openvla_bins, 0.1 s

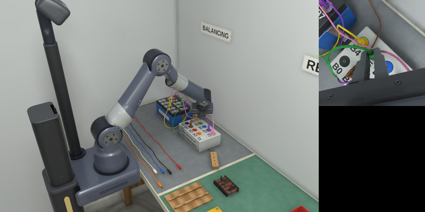R 231 54 1589, 6 44 90, 100 -1 -6, 11. Base. Camera 966, -4 -87 -49

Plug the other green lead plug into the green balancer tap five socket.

128 130 129 128 128 128 1 128 128 128
